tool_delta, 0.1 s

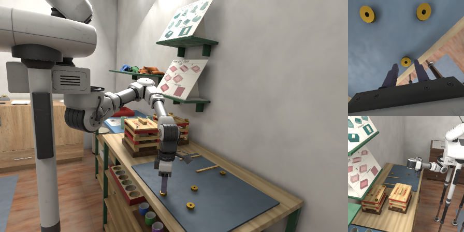R 1 441 694, 0 100 0, -3 0 -100, 41. Base. Camera 490, 2 21 98, 100 -9 0

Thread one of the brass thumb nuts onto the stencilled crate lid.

R500500519500501500500 B500500500
